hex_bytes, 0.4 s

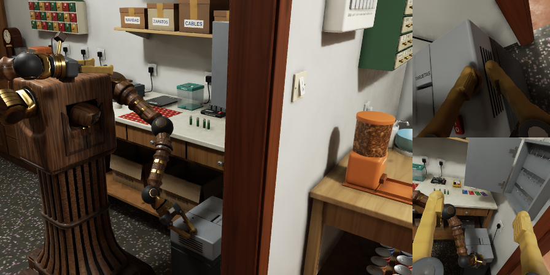R -325 190 1133, 72 10 69, 68 6 -73, 100. L -55 842 1213, 71 69 -17, -54 37 -75, 15. Camera 1384, 1 35 94, 100 -1 0

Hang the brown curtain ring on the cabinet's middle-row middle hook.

8008008008008008000007F78157FF8CA80B8D6DC6
